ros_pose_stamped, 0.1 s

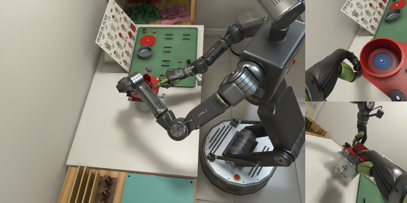R 443 211 875, 39 43 -81, 56 60 58, 0, tips 33 78 94, 28 110 122, 6 40 64, -10 38 58, -22 38 55. L 556 367 924, -1 1 -100, -99 14 1, 24, tips 17 -30 124, 24 -68 125, 6 -70 125, -9 -40 60, -21 -39 55. Base. Camera -161 921 2087, 41 -40 -82, -79 -61 -9
right_pose: {position: {x: 0.4428, y: 0.2108, z: 0.8753}, orientation: {x: 0.347, y: 0.887, z: 0.285, w: 0.106}}
right_gripper: {position: 0.0000}
right_thumb: {thumb_x: 0.0331, thumb_y: 0.0779, thumb_z: 0.0941}
right_index: {index_x: 0.0283, index_y: 0.1096, index_z: 0.1218}
right_middle: {middle_x: 0.0055, middle_y: 0.0404, middle_z: 0.0643}
right_ring: {ring_x: -0.0100, ring_y: 0.0375, ring_z: 0.0585}
right_little: {little_x: -0.0223, little_y: 0.0379, little_z: 0.0545}
left_pose: {position: {x: 0.5555, y: 0.3671, z: 0.9238}, orientation: {x: 0.656, y: -0.755, z: -0.007, w: 0.003}}
left_gripper: {position: 0.0238}
left_thumb: {thumb_x: 0.0166, thumb_y: -0.0301, thumb_z: 0.1236}
left_index: {index_x: 0.0240, index_y: -0.0680, index_z: 0.1246}
left_middle: {middle_x: 0.0062, middle_y: -0.0698, middle_z: 0.1252}
left_ring: {ring_x: -0.0093, ring_y: -0.0400, ring_z: 0.0603}
left_little: {little_x: -0.0214, little_y: -0.0390, little_z: 0.0546}
base: {forward: 0.0000, left: 0.0000, turn_left: 0.000}

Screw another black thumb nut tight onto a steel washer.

right_pose: {position: {x: 0.4430, y: 0.2097, z: 0.8711}, orientation: {x: 0.348, y: 0.889, z: 0.278, w: 0.105}}
right_thumb: {thumb_x: 0.0337, thumb_y: 0.0777, thumb_z: 0.0942}
right_index: {index_x: 0.0283, index_y: 0.1016, index_z: 0.1238}
right_middle: {middle_x: 0.0055, middle_y: 0.0397, middle_z: 0.0645}
right_ring: {ring_x: -0.0100, ring_y: 0.0375, ring_z: 0.0591}
right_little: {little_x: -0.0221, little_y: 0.0379, little_z: 0.0545}
left_pose: {position: {x: 0.5568, y: 0.3662, z: 0.9233}, orientation: {x: 0.811, y: -0.584, z: -0.002, w: 0.004}}
left_gripper: {position: 0.0253}
left_thumb: {thumb_x: 0.0157, thumb_y: -0.0292, thumb_z: 0.1236}
left_index: {index_x: 0.0241, index_y: -0.0692, index_z: 0.1255}
left_middle: {middle_x: 0.0062, middle_y: -0.0694, middle_z: 0.1252}
left_ring: {ring_x: -0.0103, ring_y: -0.0400, ring_z: 0.0663}
left_little: {little_x: -0.0214, little_y: -0.0390, little_z: 0.0596}
